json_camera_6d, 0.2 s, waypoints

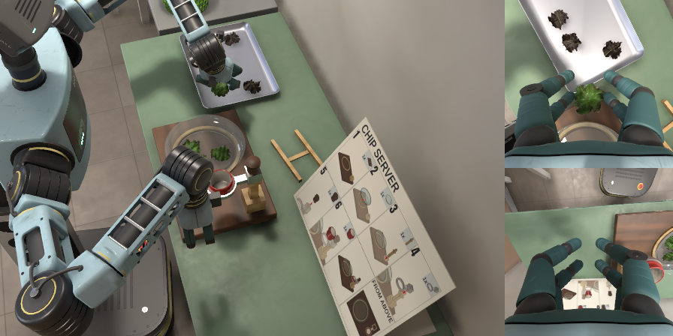R -112 131 1136, -1 58 82, -25 -79 56, 18, tips 19 -17 131, 19 17 131, -19 17 131, -19 -17 131. L -83 -240 1494, 9 12 99, 98 16 -11, 40, tips 19 28 131, 19 -28 130, -19 -30 131, -19 30 131. Base. Camera 1200, 1 -58 -81
{"right": {"position": [-0.112, 0.131, 1.136], "rotation": [-0.969, 0.196, -0.150, -0.247, -0.791, 0.559], "gripper": 0.018, "thumb": [0.019, -0.017, 0.131], "index": [0.019, 0.017, 0.131], "middle": [-0.019, 0.017, 0.131], "ring": [-0.019, -0.017, 0.131]}, "left": {"position": [-0.083, -0.240, 1.494], "rotation": [0.169, -0.980, 0.108, 0.981, 0.157, -0.111], "gripper": 0.040, "thumb": [0.019, 0.028, 0.131], "index": [0.019, -0.028, 0.130], "middle": [-0.019, -0.030, 0.131], "ring": [-0.019, 0.030, 0.131]}, "base": [0.000, 0.000, 0.000]}

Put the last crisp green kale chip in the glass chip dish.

{"right": {"position": [-0.112, 0.131, 1.136], "rotation": [-0.969, 0.198, -0.148, -0.247, -0.792, 0.558], "gripper": 0.018, "thumb": [0.019, -0.018, 0.130], "index": [0.019, 0.017, 0.131], "middle": [-0.019, 0.017, 0.131], "ring": [-0.019, -0.016, 0.131]}, "left": {"position": [-0.099, -0.173, 1.451], "rotation": [0.184, -0.976, 0.116, 0.979, 0.171, -0.112], "gripper": 0.040, "thumb": [0.019, 0.028, 0.131], "index": [0.019, -0.028, 0.131], "middle": [-0.019, -0.029, 0.131], "ring": [-0.019, 0.029, 0.131]}, "base": [0.000, 0.000, 0.000]}
